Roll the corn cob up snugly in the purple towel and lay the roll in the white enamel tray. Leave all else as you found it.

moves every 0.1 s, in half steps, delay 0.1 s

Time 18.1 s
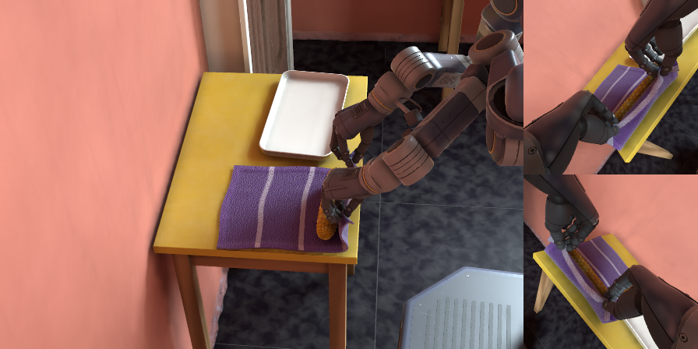C544 R530795565492600499402492481001t515536625i521551626m504553626r487547622l473549610e605788618 L524795529493600504587508451000t515463625i520448626m503451626r488454622l472451609e600737565

R460510506 L456512505501500502500e464510498
R468510503 L466512504t504469486i499518492m502509495r500499500e470508497
R480506502t502522491i499492496m500497497r500506500l499505500 L478508502t503479491i500509496m501502497r499493500l499494501
R490504501t501502497i500509500m500510499r499516501l498516501 L490504501t501499498i501493500m500487500r499485501l498486501
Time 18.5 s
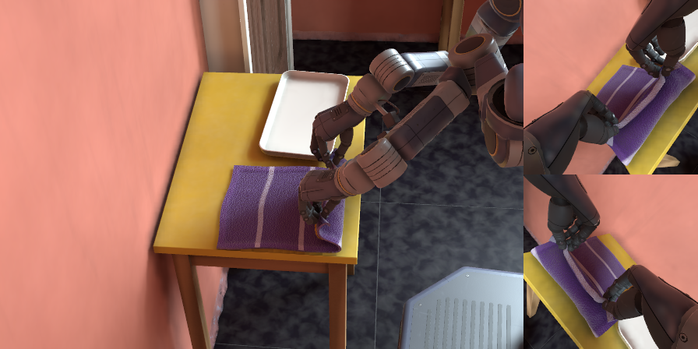C544 R521797566492600499402492481001t515536625i521551626m504553626r487547622l473549610e599786621 L513797530492600504587509451000t515463625i520448626m504450626r488453622l472451609e592738565

R494502500t500488499i500518500m500519500r499523500l499521501 L494502500t500514499i500483500m499480499r499477500l500479501
R492502500t500484500i500519500m500517499r500518500l501519499 L492502500t500518500i499481499r500482500l501485500
R480504502t500484501i500515499r501511499 L480504502i500485499m500488500r501489499l501491499
R472504504t500493501i500506500l501505499 L471504502t500506500i500494499m500495500l501494499
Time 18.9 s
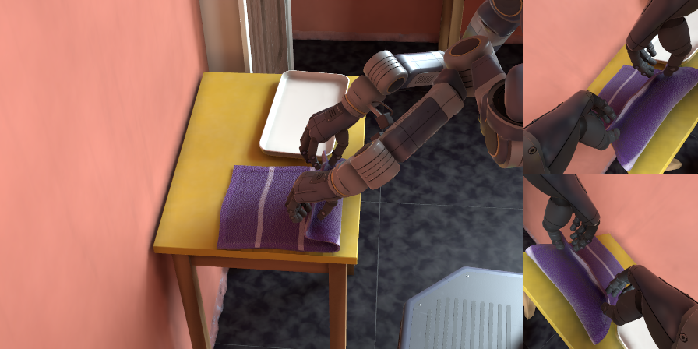C544 R518798566492600498402491481025t515528624i521567626m504569626r486568622l472569610e597785622 L511798531492600504587509451024t515472624i521434626m504433625r486432622l471431610e590739565

R478490509t500499500i500501500m500500501 L476490497i500499500
R491472513498502501500t500498500i500502500m500503500r500504500l500504500 L491472492502500501500
R512464511490508503500t500489500i500511500m500511500r500512500l500512500 L532466503509506502500e503482503
R528468510483516505500t500481500i500519500m500519500r500519500l500519498 L570470517517512501500e529482508
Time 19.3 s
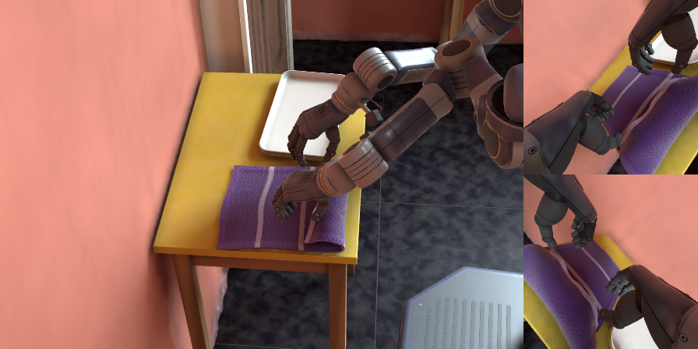C544 R514796568492600498402491482037t515521624i521573625m504573625r487573622l473575609e593783624 L506796531492600505587509451036t515479624i521428625m504428625r487428622l472426609e586739564

R535478506478522509500t500475500i500524500m500523500r500523500l499521495 L588480530521514502500e548486507
R536488502476526509500t500477499i500522499m500523500r500522500l499518493 L589492534521516502500e554492505
R534494500475524507500t500485498 L571498527517514501500
R529496500477522507500i500506499r500507499 L547500517513508500500
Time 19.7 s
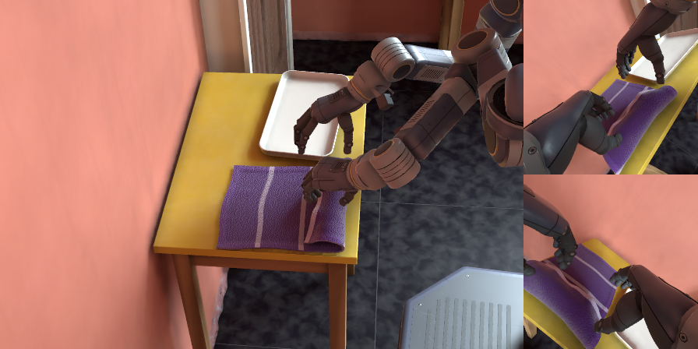C544 R520791570485597484401484499090t515495625i521600625m504599626r487599622l472599605e606789617 L523791537492598519581518445035t515478624i521428625m504428625r487428622l472426609e596736566

R522496498483518505500 L523500508506504500500
R516496497489512503500 L507500502
R508498498494506502500
R504500499
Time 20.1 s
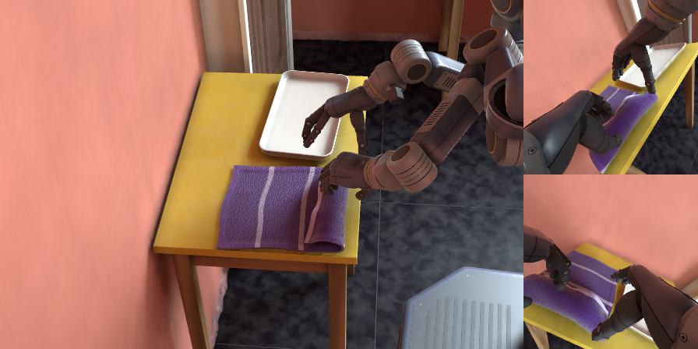C544 R525790569478594473403481515096t515488623i521605625m504606625r487606621l472604602e624792593 L529791540492596525579522443035t515479624i521428625m504428625r487428622l472426609e600735566

hold
hold
hold
hold
